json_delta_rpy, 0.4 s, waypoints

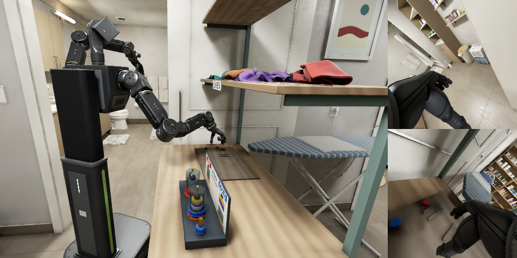R 351 -602 82, -1 0 -100, 62 -78 -1, 66, tips 12 0 105, 20 78 106, 5 79 105, -9 34 55, -18 33 50. L 473 32 492, 0 0 -100, -100 0 0, 81, tips 13 10 103, 18 -89 104, 3 -90 105, -11 -90 102, -24 -88 86. Base. Camera -781 -802 493, 92 29 -27, 31 -95 2

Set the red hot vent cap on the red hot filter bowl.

{"right": {"position": {"x": 96.5, "y": 11.1, "z": -30.1}, "rotation": {"roll": -0.1, "pitch": -0.3, "yaw": 9.5}, "grip": 0.83, "thumb": {"thumb_x": 0.0, "thumb_y": -0.3, "thumb_z": 0.0}, "index": {"index_x": 0.1, "index_y": 0.6, "index_z": -0.1}, "ring": {"ring_x": 0.0, "ring_y": 0.1, "ring_z": -0.5}, "little": {"little_x": 0.1, "little_y": 0.1, "little_z": -0.2}}, "left": {"position": {"x": 0.0, "y": -0.1, "z": -0.1}}, "base": {"forward": -0.2, "left": 0.0, "turn_left": 0.0}}
